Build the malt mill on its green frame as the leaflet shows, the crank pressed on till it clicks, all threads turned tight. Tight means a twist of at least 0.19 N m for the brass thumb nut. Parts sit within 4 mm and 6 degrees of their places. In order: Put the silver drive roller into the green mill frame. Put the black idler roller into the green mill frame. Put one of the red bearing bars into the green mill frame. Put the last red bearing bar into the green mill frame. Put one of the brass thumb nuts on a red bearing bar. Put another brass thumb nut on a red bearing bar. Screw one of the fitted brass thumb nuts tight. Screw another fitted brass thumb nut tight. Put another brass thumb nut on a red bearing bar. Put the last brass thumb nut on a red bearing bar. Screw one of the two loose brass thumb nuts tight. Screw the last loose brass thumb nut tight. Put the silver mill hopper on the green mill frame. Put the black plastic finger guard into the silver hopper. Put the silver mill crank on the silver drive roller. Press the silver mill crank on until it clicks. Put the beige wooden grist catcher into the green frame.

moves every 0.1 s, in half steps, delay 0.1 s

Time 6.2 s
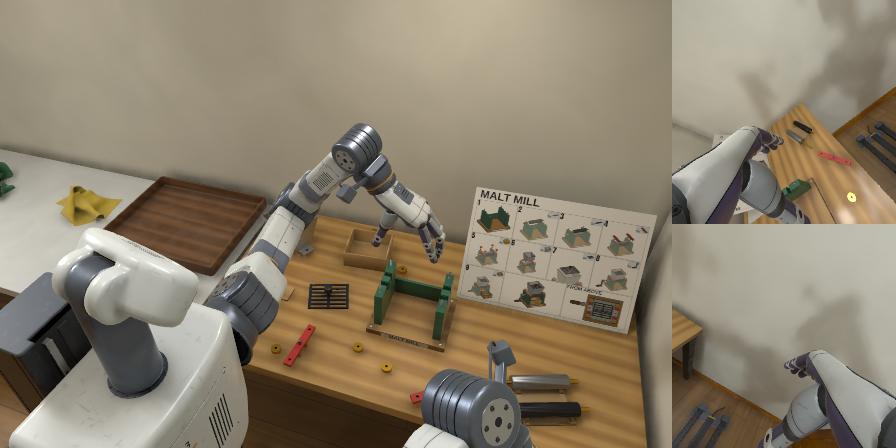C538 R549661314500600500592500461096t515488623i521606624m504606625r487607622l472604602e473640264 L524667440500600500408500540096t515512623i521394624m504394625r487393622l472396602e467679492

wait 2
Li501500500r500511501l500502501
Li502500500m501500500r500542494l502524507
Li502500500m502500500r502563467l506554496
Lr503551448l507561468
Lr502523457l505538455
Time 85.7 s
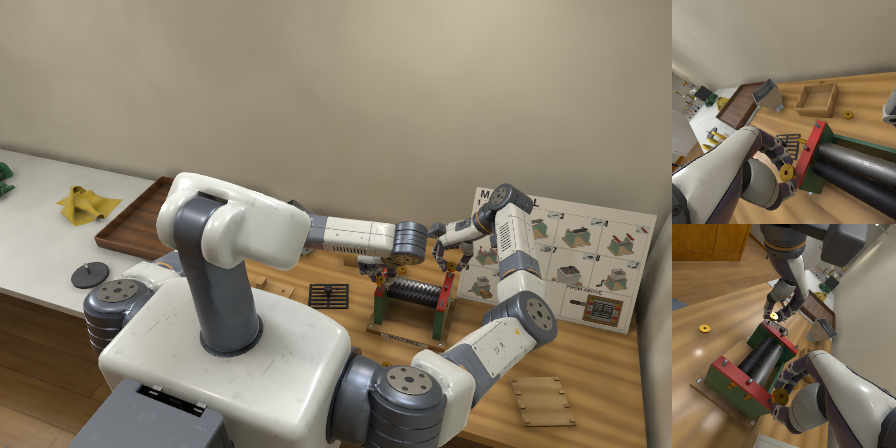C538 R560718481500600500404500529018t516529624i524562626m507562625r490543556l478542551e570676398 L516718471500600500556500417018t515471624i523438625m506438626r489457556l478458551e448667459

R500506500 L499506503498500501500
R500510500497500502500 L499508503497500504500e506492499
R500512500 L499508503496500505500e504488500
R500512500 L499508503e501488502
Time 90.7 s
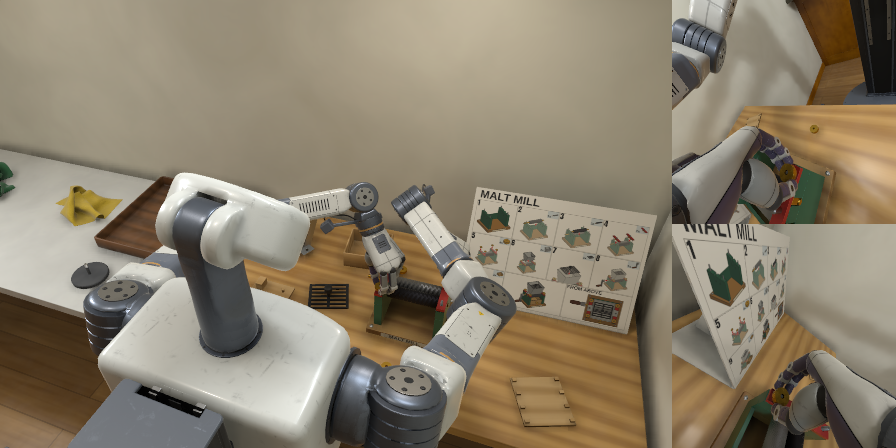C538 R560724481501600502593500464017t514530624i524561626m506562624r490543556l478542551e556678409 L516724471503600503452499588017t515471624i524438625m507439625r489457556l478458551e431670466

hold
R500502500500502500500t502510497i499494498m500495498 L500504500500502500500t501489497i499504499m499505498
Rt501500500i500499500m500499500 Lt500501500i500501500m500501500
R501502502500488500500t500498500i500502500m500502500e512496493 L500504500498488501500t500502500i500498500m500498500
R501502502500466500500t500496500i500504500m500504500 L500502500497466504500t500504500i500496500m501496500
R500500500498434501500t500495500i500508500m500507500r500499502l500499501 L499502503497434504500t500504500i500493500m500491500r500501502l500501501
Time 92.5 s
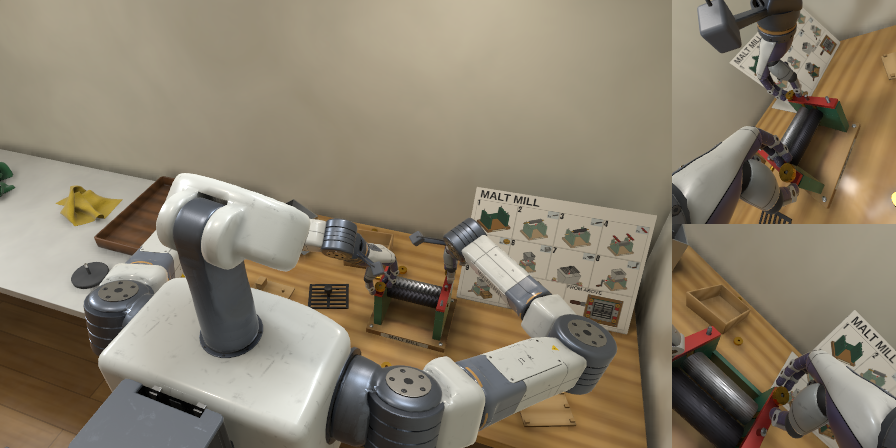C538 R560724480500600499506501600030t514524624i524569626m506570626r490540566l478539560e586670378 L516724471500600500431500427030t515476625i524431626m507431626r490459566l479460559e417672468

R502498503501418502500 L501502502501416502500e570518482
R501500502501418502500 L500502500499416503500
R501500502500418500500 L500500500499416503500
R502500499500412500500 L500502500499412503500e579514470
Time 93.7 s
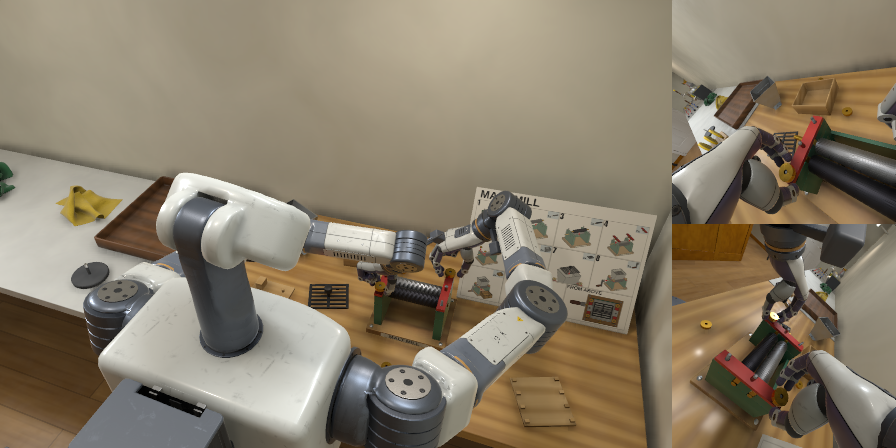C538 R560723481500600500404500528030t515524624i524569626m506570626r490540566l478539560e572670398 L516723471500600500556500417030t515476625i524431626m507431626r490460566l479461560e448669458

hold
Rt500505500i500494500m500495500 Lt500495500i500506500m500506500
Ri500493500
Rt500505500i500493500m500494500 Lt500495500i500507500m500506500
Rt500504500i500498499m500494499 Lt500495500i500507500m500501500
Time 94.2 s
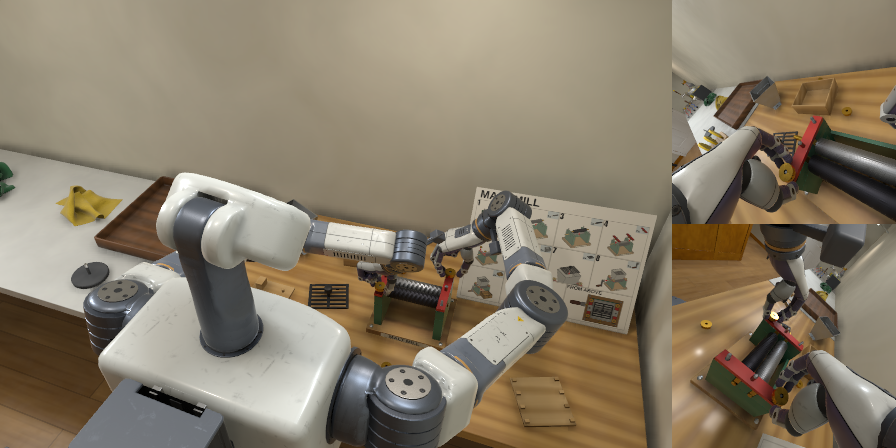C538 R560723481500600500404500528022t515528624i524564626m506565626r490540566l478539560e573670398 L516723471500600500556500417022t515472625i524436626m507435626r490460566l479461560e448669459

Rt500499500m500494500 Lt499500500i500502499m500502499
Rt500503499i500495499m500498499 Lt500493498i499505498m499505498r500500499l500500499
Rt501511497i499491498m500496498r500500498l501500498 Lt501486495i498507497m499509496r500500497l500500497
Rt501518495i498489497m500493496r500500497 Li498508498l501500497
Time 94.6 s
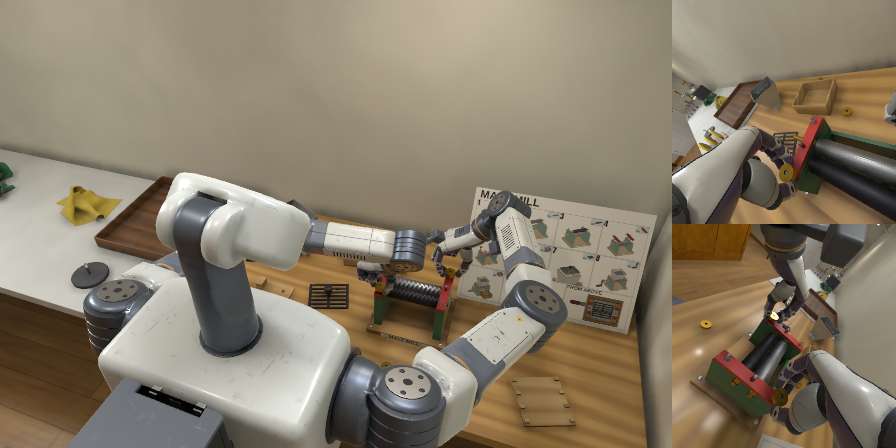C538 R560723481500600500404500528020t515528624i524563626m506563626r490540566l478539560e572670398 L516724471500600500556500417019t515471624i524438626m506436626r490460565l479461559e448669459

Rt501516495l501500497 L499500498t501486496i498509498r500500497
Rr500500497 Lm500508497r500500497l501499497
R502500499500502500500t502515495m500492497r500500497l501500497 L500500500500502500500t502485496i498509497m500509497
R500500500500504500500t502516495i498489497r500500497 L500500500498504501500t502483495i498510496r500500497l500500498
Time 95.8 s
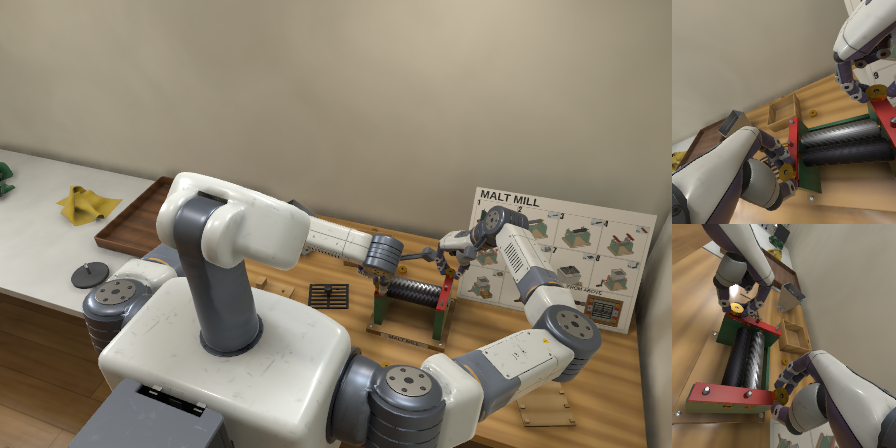C538 R560723480500600499442501581017t515530624i524562626m505562625r490541557l479540552e584671381 L516724471500600500492500400017t516470624i524438626m506437625r490459557l478459552e432662467

R500500500502582499500 L499498498500582500500t500481494r500499499l500499499e431480520
R501500497500584500500t502519494r500502499l500501499 L499498498500582500500
R499500498500586500500 L499500498499584498500
R500500500500592500500 L497500499499590498500e441478510
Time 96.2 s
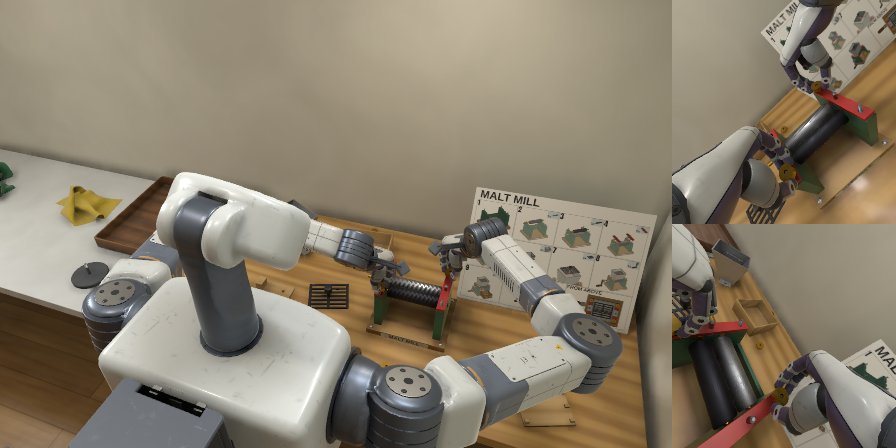C538 R560723480500600500496500600017t515530624i524562626m505562625r490543556l478542551e586669378 L516724471499600500439500421017t516469624i524438626m506437625r490458556l478458551e419659470

R500500500500594500500 L497500499500594500500
R500500500500586500500 L498500501500584500500
R500500500500574500500 L498500501497574499500
R500500500500570500500 L498498501497568499500
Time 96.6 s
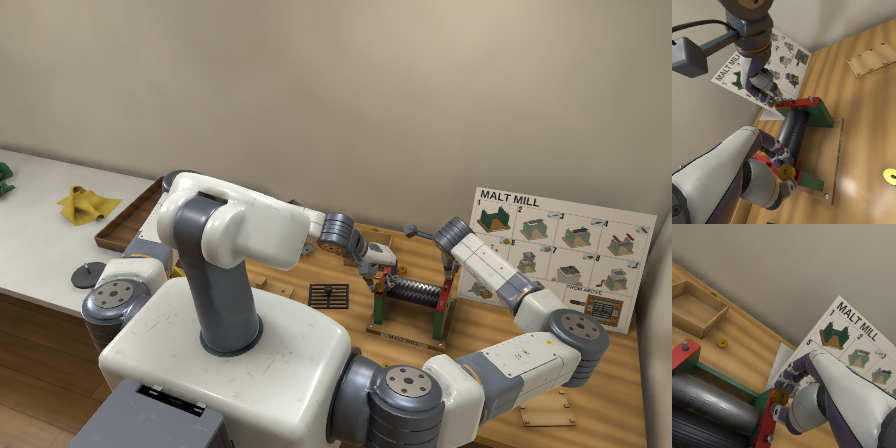C538 R560724481500600500555500584017t515530624i524562626m505562625r490543556l478542551e582672385 L515724471499600500404500471017t515469624i524438626m506437625r490458556l478458551e412654471

R500500500499568498500 L498498501500568500500
R500498500499568498500 L499500503500568500500
R500498500500568500500 L501498502499568498500e510564492
R500500500500576500500 L501498502500576500500e528588484
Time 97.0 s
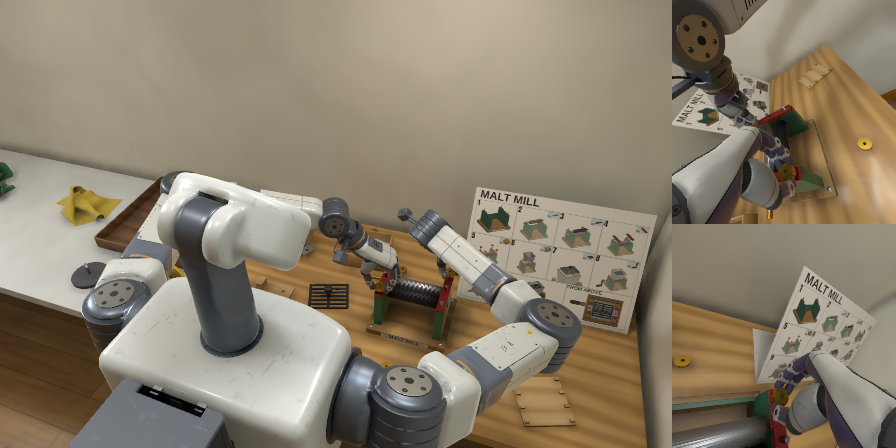C538 R560723481500600500588500548017t515530624i524562626m505562625r490543556l478542551e574675394 L515724471500600500402500520017t515469624i524438626m506437625r490458556l478458551e413660470

R500500500500590500500 L499500503500590500500
R498500501499590498500e432502563 L499500503500590500500
R498500501499568498500 L501498502500570500500
R500498500499540498500 L500498500500542500500
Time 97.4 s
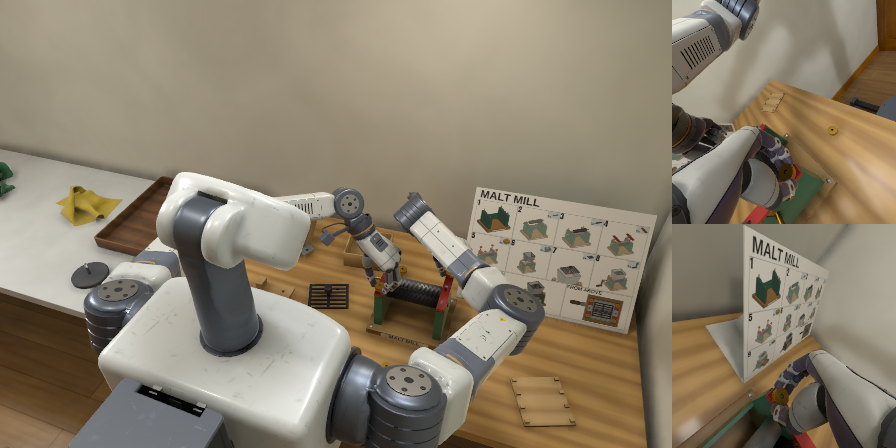C538 R560724481500600500600500491017t514530624i524562626m505562625r490543556l478542551e562676405 L515724471500600500429500571017t516469624i524438626m506437625r490458556l478458551e425669467

R499498498500518500500
hold
hold
hold
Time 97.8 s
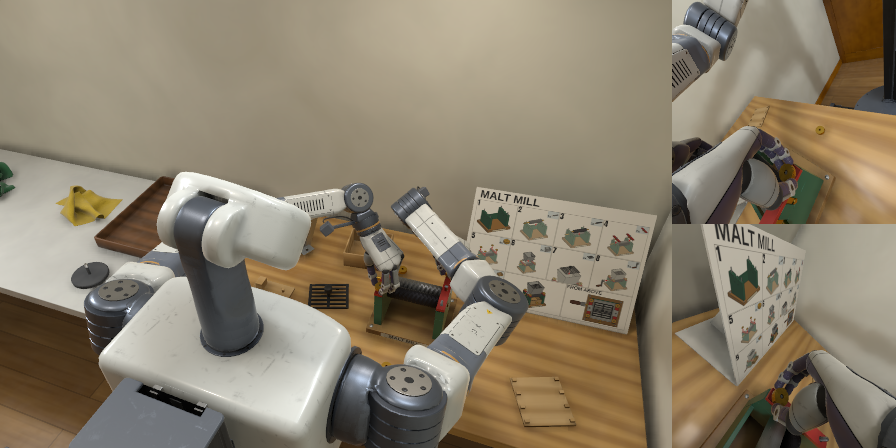C538 R560723481501600500598500478017t515530624i524562626m505562625r490543556l478542551e560676407 L515724471500600500439500579017t516470624i524438626m506437625r490458556l478458551e427669467

hold
R500500500500502500500t502511497i499494498m500496498 L500498500500504500500t500490497i499507498m500505498
Rt500501500i500499500m500499500 L500498500500502500500t500499500i500501500m500501500
R500500500500488500500t500498500i500502500m500502500 L500500500500488500500t500502500i500498500m500498500
R500500500500468500500t500496500i500504500m500504500 L498500501500468500500t500503500i500496500m500496500
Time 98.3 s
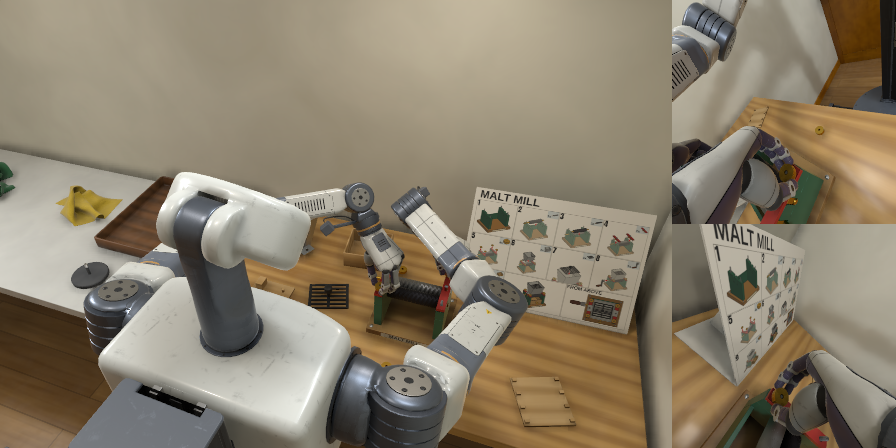C538 R560723481501600500598500480020t514528624i524563626m505563625r490543556l478542551e560676407 L516724471500600500437500578020t516471625i524437626m506436626r490458556l478458551e427670467

R499500498500438500500t500495500i500507500m500506500r500499502l500499501 L498500501500438500500t500505500i499493500m500494500r500501502l500501501
R499500498500414500500r500498504l500498504e567490443 L498500501500414500500t499505500i500493500r500501504l500502504
R501500497500408500500t501498500m501503500r500497505l501497504 L499500498500408500500t499502500i500496500m500498500l501503504
R501498497500414500500t501500500r500499506l501499505 L501498497500414500500i500500499r500501506l501501505
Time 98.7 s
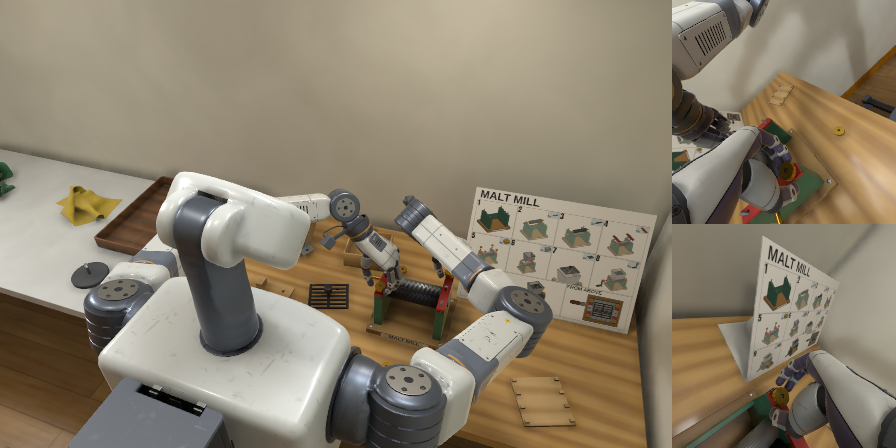C538 R560723481501600500594499533030t514524624i524570626m506569625r490541560l478540554e572674397 L515724471500600500407500535031t515476624i524429626m506430626r490459559l478460554e414668469

R502500499498420501500 L501500497499420498500
R502502499499422503500r500501503l501500503e545486445 L499500498499422498500r500500504l500500503
R500500500501422502500r500500502 L499502498498422501500r500500502
R502498499501422502500i499499499r500500502l500500502 L502500499498422501500r500500502l500500502
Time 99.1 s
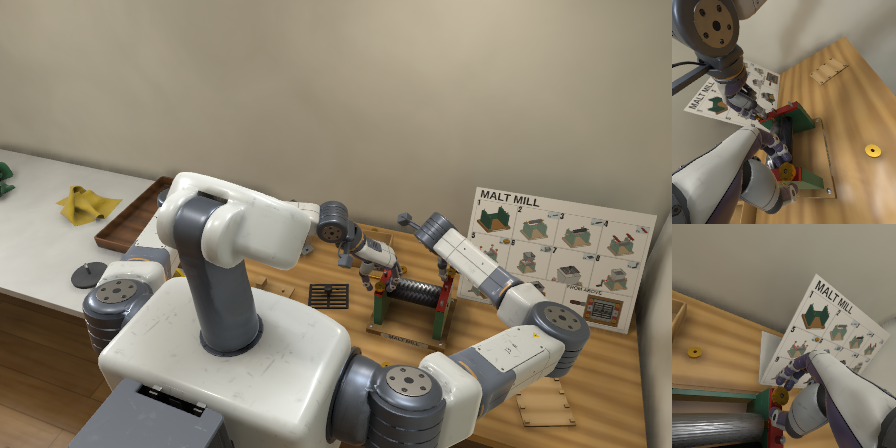C538 R560724480500600500562500579030t515524624i524570626m506570625r490541564l479539558e581672385 L515724471499600500402499481030t515476624i524431625m506431626r490460564l478461558e410664470

R502500499501416502500 L503500498500414500500
R503500501501410502500r500499501l500500501e527476462 L503498501502408499500l501500501
R503500501501412502500r500499501 L503500501502410499500
R504498503501418502500 L501500502500416500500
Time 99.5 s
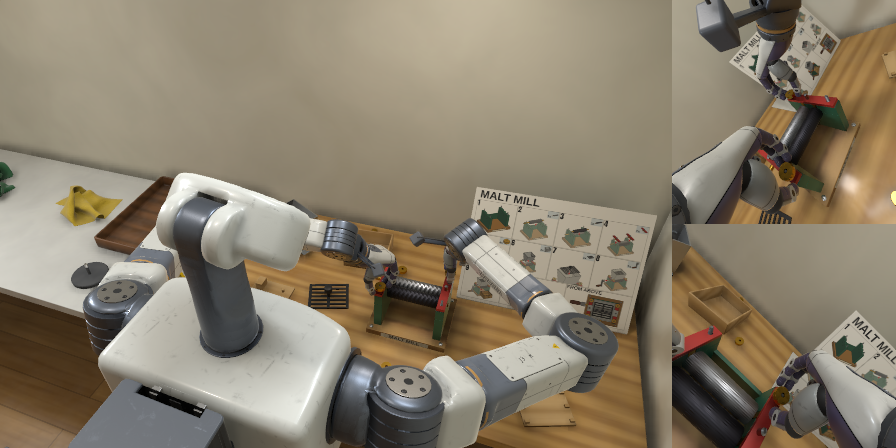C538 R560724480500600500505500600030t515524624i523569625m506570625r490540566l478539559e586668378 L515724471500600500431500427030t515476624i524431625m506431626r490460566l479461559e416668469

R501500502501422502500 L501500502498420501500
R503498501502422499500 L501500502498420501500
R501500502500420500500 L500502500501420502500e571514479
R500500500500418500500 L500502500501418502500
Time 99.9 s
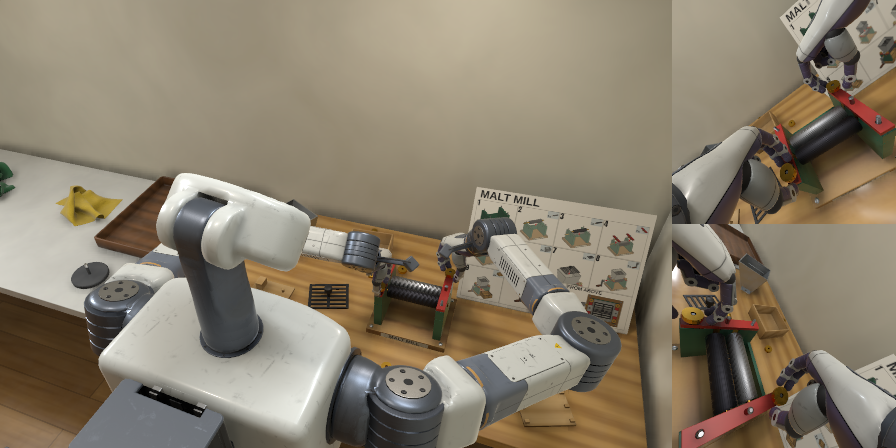C538 R560723480500600499451501587030t515524624i523569625m506570625r490540566l478539559e585669380 L516723471501600500481500402030t515476624i523431625m506431626r490460566l479461559e429672466

R500500500500410500500 L501502502499410503500
R500502500500404500500 L502504499497404502500e585496467
R499500503501416502500 L501502497498416501500e572472476
R499498503500440500500 L500498500501440502500e549468485
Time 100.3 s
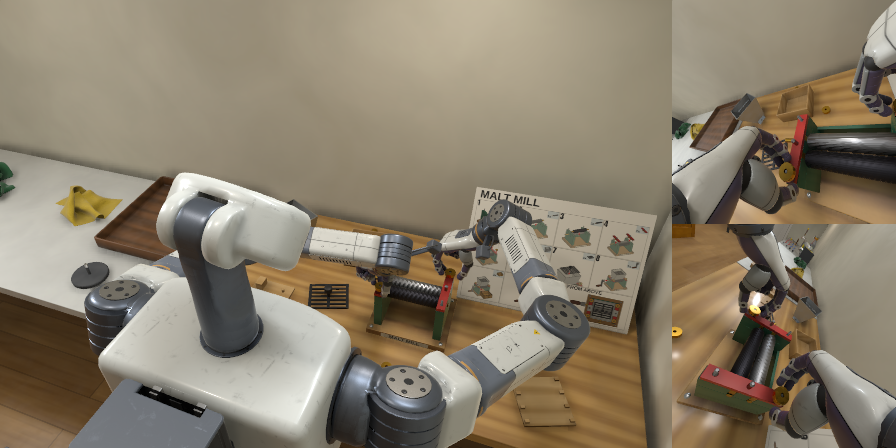C538 R560724481499600500409499542030t515524624i523569625m506570625r490540566l478539559e576671394 L516724471500600500543500410030t515476624i524431625m506431626r490460566l479461559e445672460

R500500500500466500500 L497500499501468502500
L500498500500488500500
hold
R500500500499500498500
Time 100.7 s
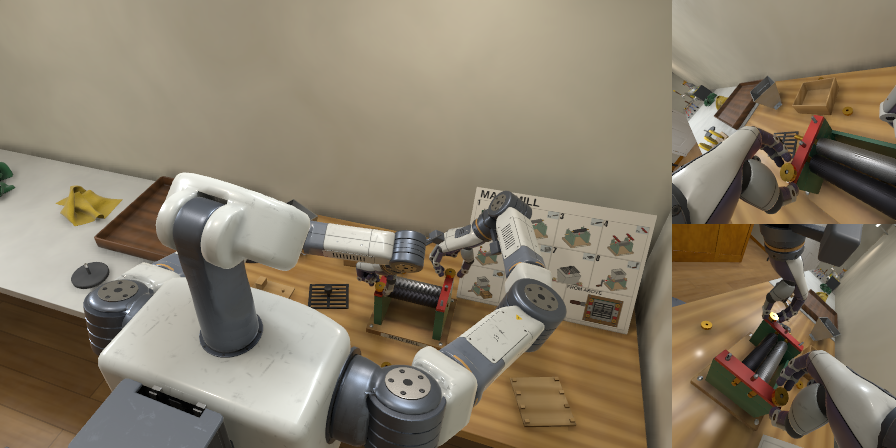C538 R560724481499600500404499528030t515524624i523569625m506570625r490540566l478539559e572670398 L516723471500600500556500417030t515476624i524431625m506431626r490460566l479461559e448670458

Rt500502500i500499500m500498500 Lt500497500i500501501m500503500
Rt500504500i500497500m500495500 Lt500495500i500504501m500506500
Rt500504500 Lt500495500i500505500
Rt500504500i500497500m500495500 Lt500495500i500507500m500506500
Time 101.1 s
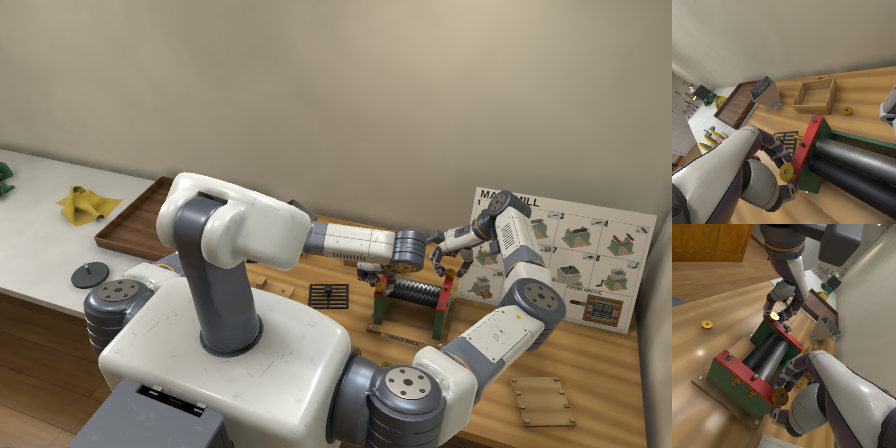C538 R560723481500600499404500528024t515527624i523566625m506566625r490540566l478539559e572669399 L516724471500600500556500417022t515472624i524434626m506435626r490460566l479461559e448670458

Rt500504500i500497500m500495500 Lt500496500i500507500m500501500
Rt500499500i500497500m500500501 Lt500499499i500502499m500502499
Ri500496501m500501500 Lt501491497i499504498m500505497r500500499l500500499
Rt500506499i500499500m500497499 Lt501485495i499506497m499508496r500500497l500500497
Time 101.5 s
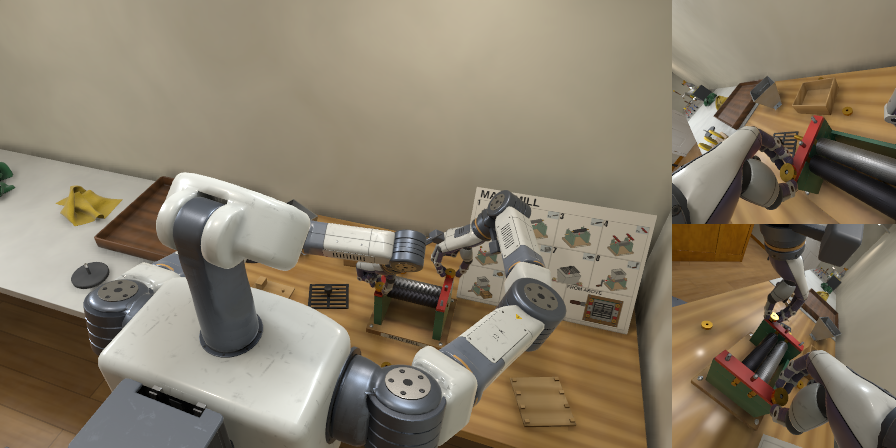C538 R560723481500600499404500528022t515527624i524564626m506565626r490540566l478539559e572669399 L516724471500600500556500417019t515471624i524436626m507436626r490460566l479461559e448670458

Rt501513497i499496498m500493497r500500497l500500498 Lt501486496m499507497
Rl501500497 Li499507498r500500497
Rt501513496i499494498m499492497r500500497 Lr500500497l501499498
Rr500500497l501501497 Ll501499498
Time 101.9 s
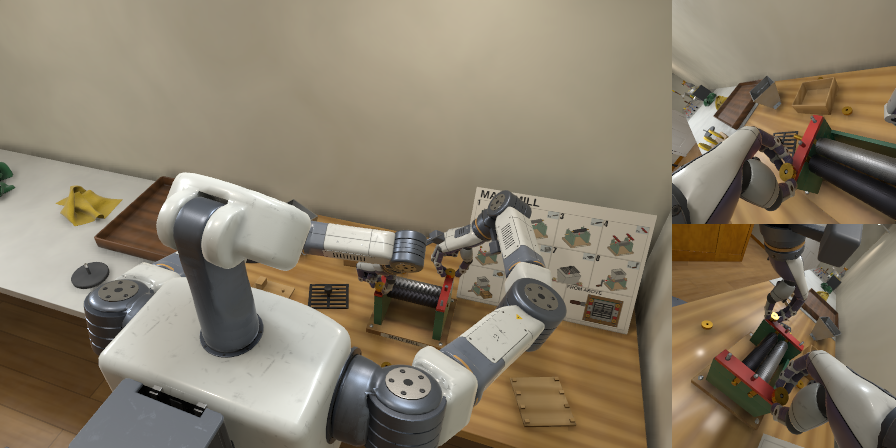C538 R560724481500600499404500528019t515530624i523564625m506563625r490540563l479539557e572670398 L516724471500600500556500417018t515470624i524437625m506437625r490460562l479460556e448670458

R500500500500502500500r500500497 L500500500500502500500r500500497l501499498
R500500500500504500500r500500497l500501498 L500500500500504500500l500500498
R500500500500508500500r500500497l500500498 L500500500500508500500r500499497l500500498
R500500500500516500500 L500500500500516500500e490480510
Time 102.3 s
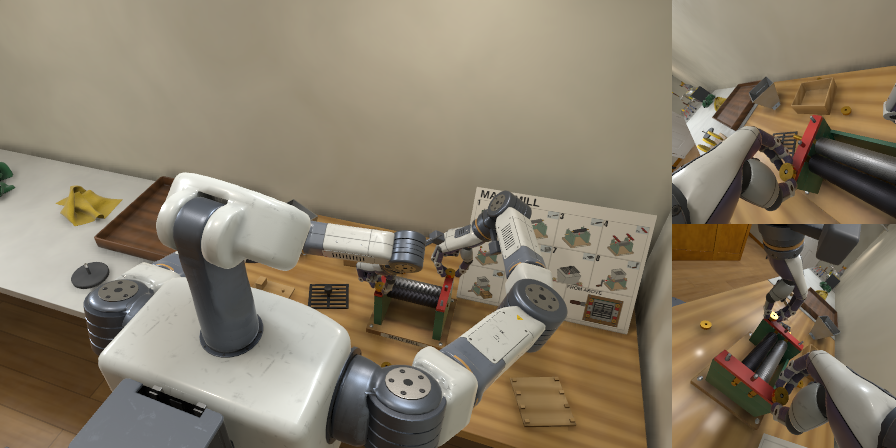C538 R560724481500600499405500530018t515530624i523564625m506563625r490540560l479540554e573670398 L516724471500600500553500415018t515470624i524437625m506437625r490460559l479460553e447670459

R500500500502528499500r500501497l500501498 L500498500500528500500l500499498e486464517
R502500499502554499500 L500498500500554500500r499499498
R502500499500580500500e553498427 L500500500500580500500e441468533
R502500499500592500500t501513496r500501499l500501499 L499500498500592500500
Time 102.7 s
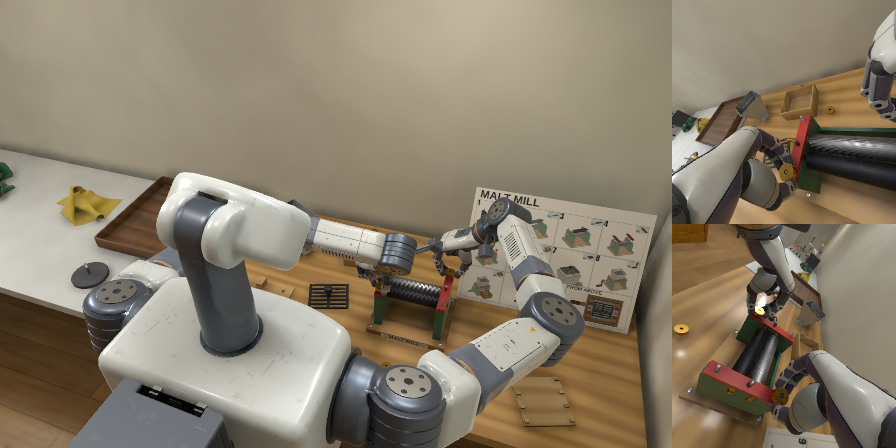C538 R560724481500600499422501562018t515530624i523564625m506563625r490541557l478541552e580671388 L516724471500600500519500402018t515470624i524437625m506437625r490458556l478459551e440663464

R500500500500588500500t501515496i499493498m500491497 L499498498500586500500r500498499
R500500500503582501500t501518495i499492498m500490496r499501499 L500498500500580500500t501486496i499508498m500507498
R500500500503580501500t501517495r499501499 L500498500500580500500t500484495i498509497m500508497
R499500498500580500500t500512496i499495498m500493497 L500498500499580498500t501483495i498510497m500509497
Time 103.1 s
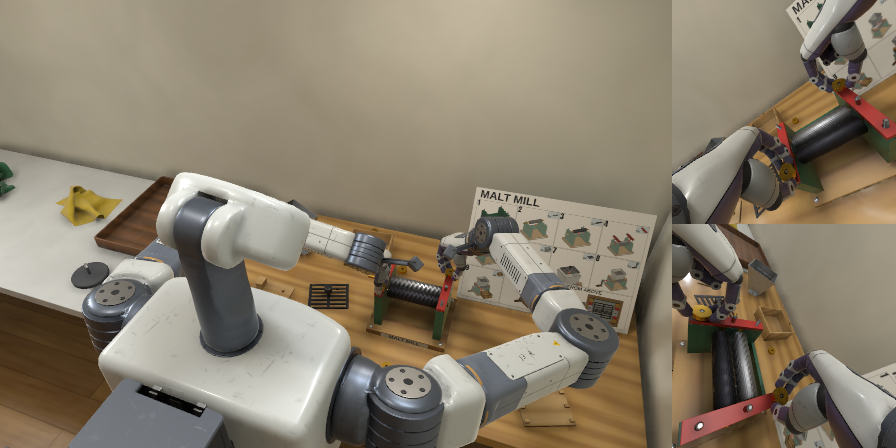C538 R560724480500600500470500595017t515531624i524564625m506563625r490542556l478542551e587667378 L515724471499600500461500408017t515469624i524437625m506437625r490457556l478459551e426660469

R500500500498580501500t500514496i499494498m500492497r500501499 L500500500499580498500t501482494
R500500500500586500500t501516495i499493498m500491496 L500500500499584498500e441484510
R500500500500594500500t501517495m500490496 L499500498500592500500
R500500500500590500500t501518494i499492498 L499500498500588500500
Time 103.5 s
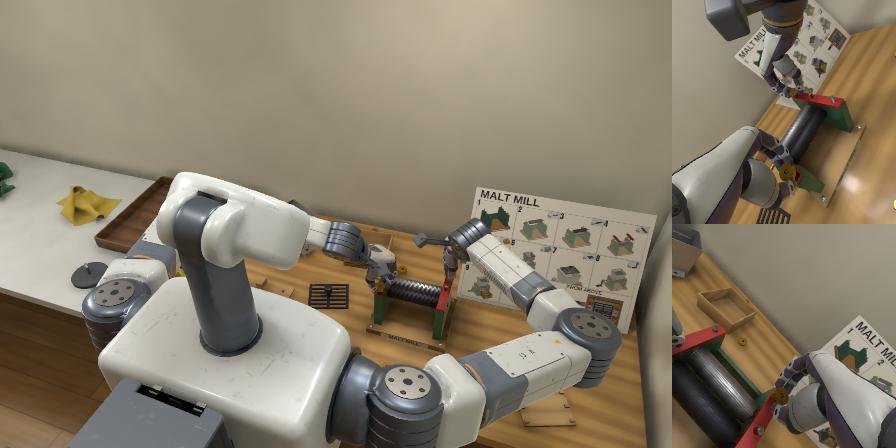C538 R560724480500600500530500595018t515531624i524564625m506563625r490543556l478542551e585667380 L515724471499600500415499447017t515469624i523436625m506437626r490457556l478459551e414657471

R500500500500578500500 L500500500500576500500
R500498500500572500500 L500500500499570498500
R500498500500570500500 L500500500500568500500
R501500502500568500500t501516495i498493498 L500500500500568500500
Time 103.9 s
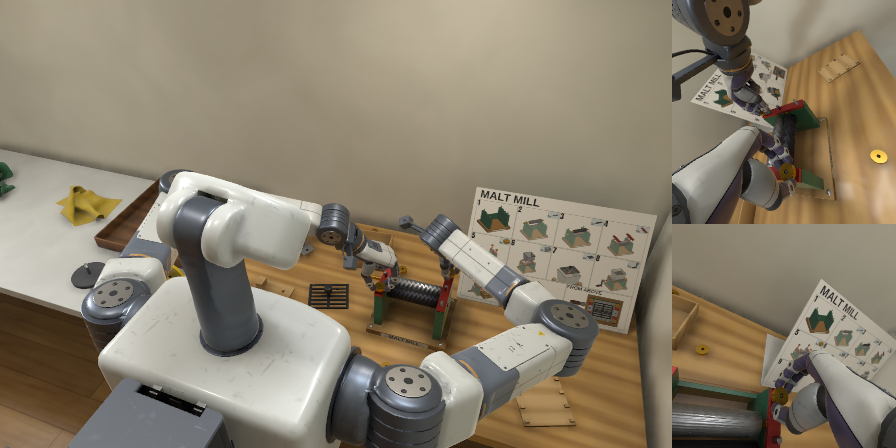C538 R560724480499600500574500567018t515531624i524563625m507563625r490543556l478542551e580671388 L515724471500600500400500496017t515469624i523437625m506437626r490457556l478459551e412655471

R501500502499568498500t501512497i499495499m499492497 L502498499500568500500e510550494
R500500500499572498500t501514496 L502498499500574500500e521574488
R501500502500586500500t502516495i499494498m499492496 L500500500500586500500e543574483
R500500500500594500500t502518494m500491496 L500500500500596500500
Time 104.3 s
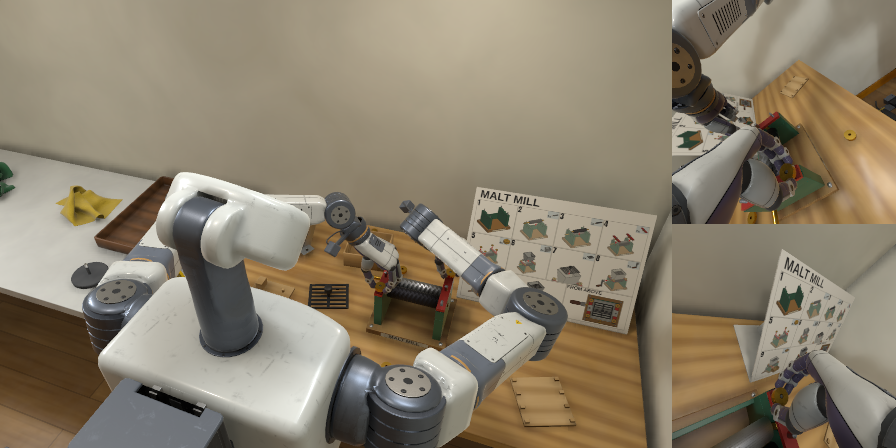C538 R560724481500600501598500520018t514530624i524563625m506563625r490543556l478542551e570673399 L515724471500600500412500547017t515469624i523437625m506437626r490457556l478459551e417667469

R500500500500578500500t503520494i499493498m500490496 L500500500500580500500
R500500500500550500500 L500498500500552500500t500482494
R500498500500526500500 L499498498500526500500
hold
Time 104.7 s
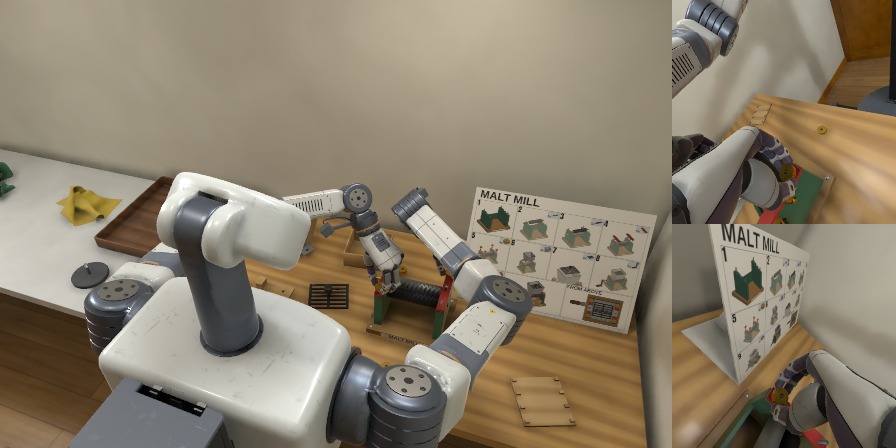C538 R560724481500600501598500479017t515530624i524563625m506563625r490543556l478542551e561675407 L516724471500600499438501579017t515469624i523437625m506437626r490457556l478459551e427670466

hold
hold
R500500500500502500500t501510497i499497499m500495498 L500498500502502499500t500491497i499505498m500505498
R500500500500500500500t500499500i500499500m500499500 Lt501500500i500499500m500501500
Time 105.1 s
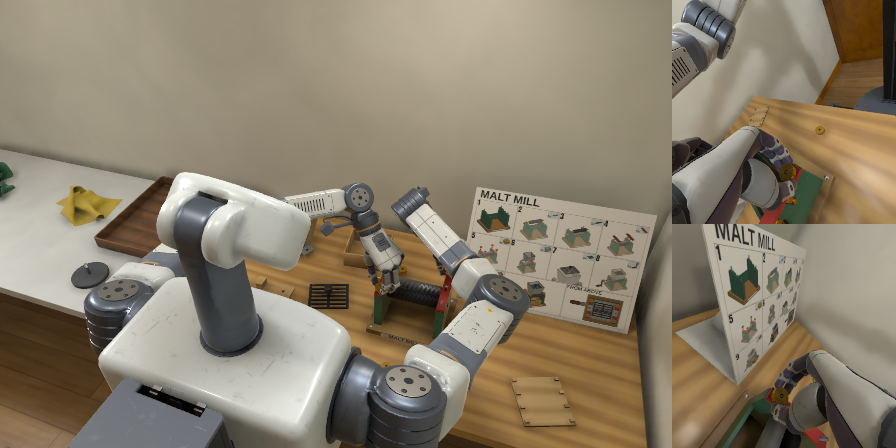C538 R560724481500600500598500478018t515530624i524563625m506563625r490543556l478542551e561675407 L516724471500600500439501579017t514470624i523437625m506437626r490457556l478459551e428670466

R500500500500488500500t500498500i500502500m500502500e512492493 L500500500500488500500t500502500i500498500m500498500
R500500500500468500500t500496500i500504500m500504500 L500500500500468500500t500504500i500496500m500496500
R500500500500438500500t500495500i500506500m500506500r500499502l500499501 L500500500501438502500t500504500i500496500m500495500
R500500500498414501500i500504500r500498506l501498505 L498500501501414502500m500496500
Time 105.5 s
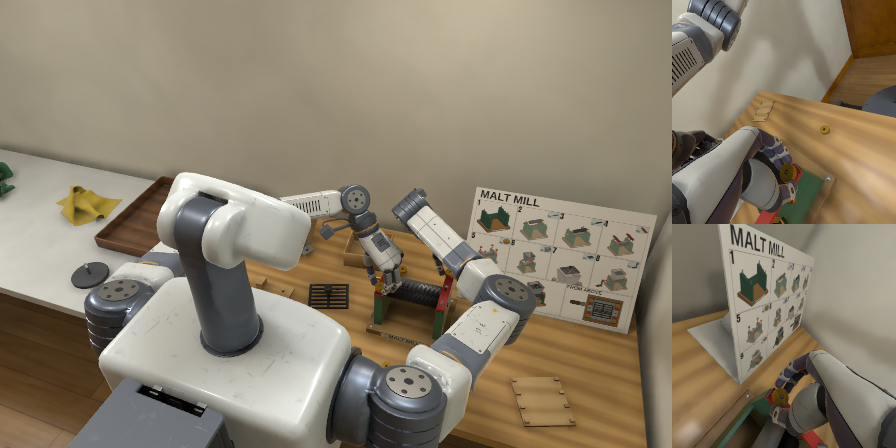C538 R560724481500600500600500500026t515526624i524567625m507567625r490542556l478542551e566674403 L516724471500600500423500564026t515474624i523433625m506433626r490457556l478459551e422670468

R501500497500408500500t500498500r500499504l500499503e566488438 L499500498500408500500t500501500i500498500m500497500r500501502l500502502e432476513
R501500497500414500500r500499503l501498503 L500498496499416498500t500501500r500502506l500502505
R499500498500420500500r500499505l501498503 L501500497499420498500r500502504l501502505
R500500500501422502500 L500500500499422498500r500503504l501500502e483490503
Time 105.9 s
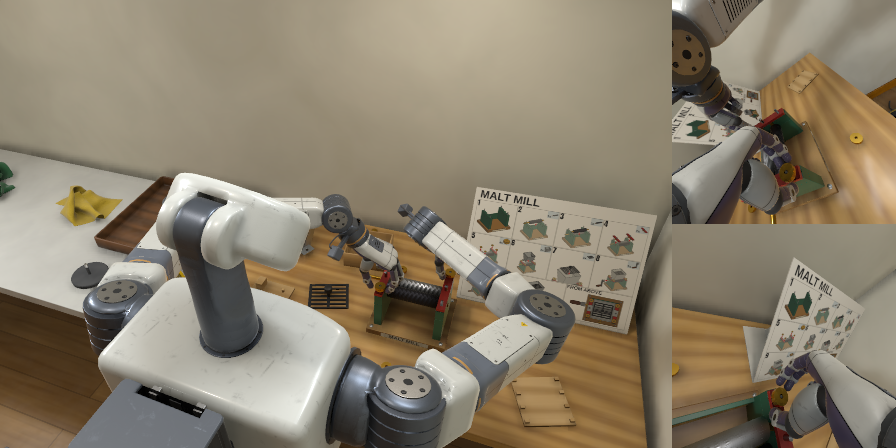C538 R560723481500600500581500559031t515524624i524569625m506570626r490540562l479539556e578671391 L515724471499600501400499508029t515475624i523431625m506431626r490459560l478461555e411665470

R500502500501424502500r500500504l500500502 L500500500500422500500r500502504l500500502
R502502499500422500500l500500501 L500502500498420501500m501500499l500500502
R502500499500416500500l500500501e529486457 L502500499500414500500l501501502
R502500499499410503500l500500501e526472465 L503500501500408500500r500499502l501500502
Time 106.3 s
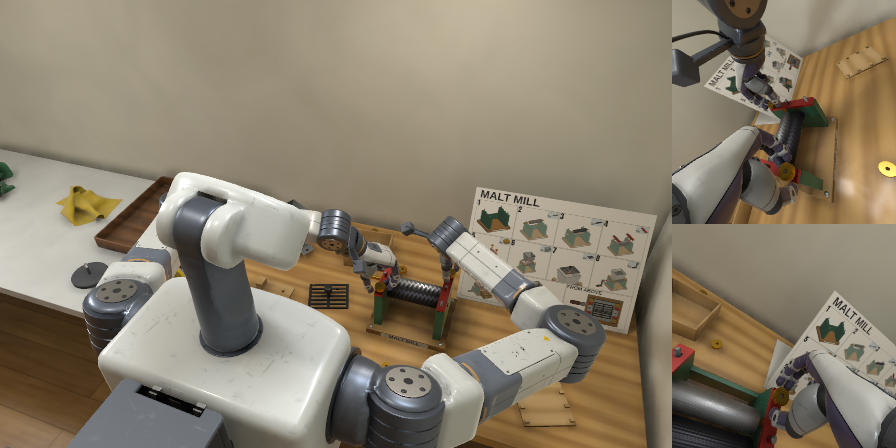C538 R560724480501600499536500593031t515524624i524569625m506570626r490540566l479538558e584669381 L515724471499600500412499453030t515475624i523431625m506431625r490461564l479461558e412666470

R503500501499412503500 L503498501502410499500
R503498501501416502500l500501501 L503500501500416500500
R501498502503422501500 L501500502500420500500l500500501
R503498501503422501500 L500502500500420500500e568514483
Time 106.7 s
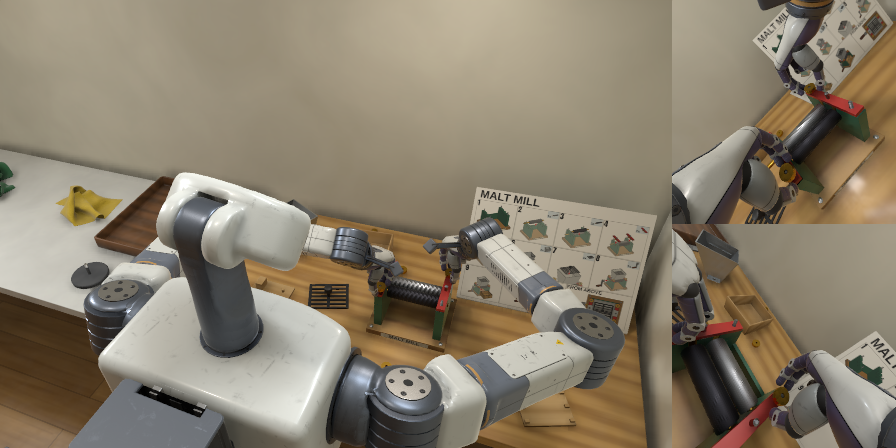C538 R560724480500600500477500597031t515524624i524569625m506570626r490540566l478539559e587666378 L516724471500600500455500411030t515475624i523431625m507431625r490460566l479461559e422671467

R503500501500420500500 L502502499501420502500
R501500502500418500500 L502502499499418503500
R498502501500410500500 L500502500498410501500e579510470
R498502501500404500500 L500502500498404501500e583480472
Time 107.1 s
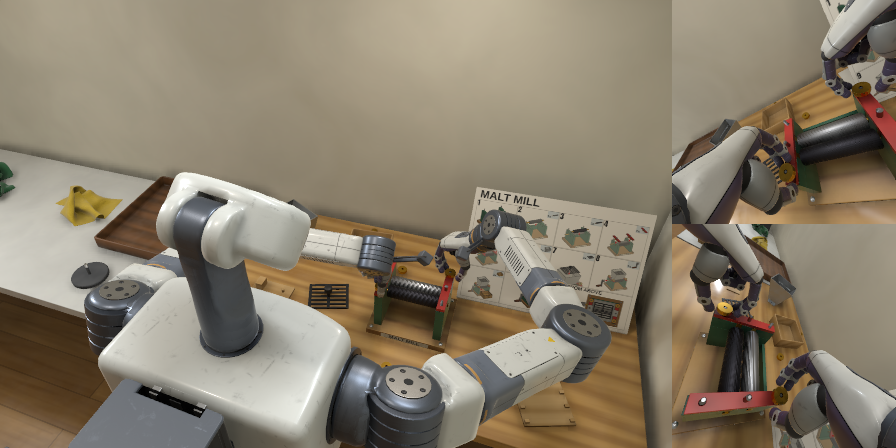C538 R560724480500600500427500568031t515524624i524569625m506570626r490540566l478539560e582670386 L516724471501600500512500401030t515475624i523431625m507431625r490460566l479461559e437674462

R498500501500414500500 L500500500499416503500e574464477
R501498502500440500500 L500500500499440503500e550468484
R500498500500466500500 L500498500500468500500
L500498500500488500500
